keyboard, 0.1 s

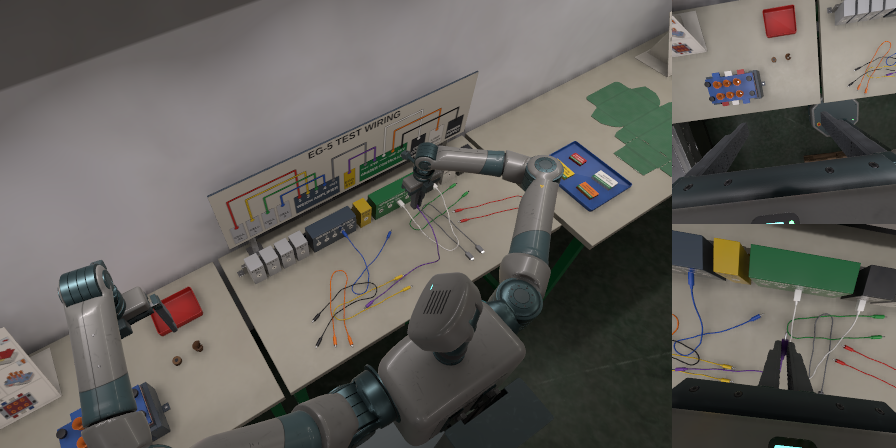R 236 1340 1020, -3 100 4, 85 0 52, 10. L -463 970 375, 0 100 0, 85 0 53, 128. Base. Camera 1513, -3 82 57, 100 4 0

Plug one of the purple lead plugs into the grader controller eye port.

R> a11 f18 w9 x10
